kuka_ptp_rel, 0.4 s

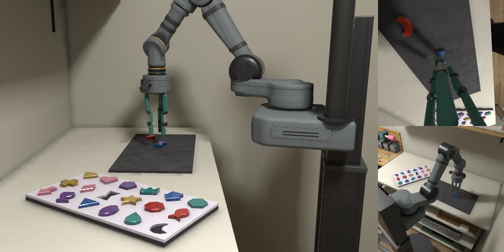R joints 24 -24 25 120 -10 42 44, 516 -66 891, -1 1 -100, -83 -56 0, 37. Torso joints 732. Base. Camera 26 1242 1197, 27 -94 -20, -96 -28 0

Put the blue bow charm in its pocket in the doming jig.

PTP_REL {A1 1.52, A2 1.49, A3 1.75, A4 1.51, A5 1.26, A6 -4.14, A7 2.77}
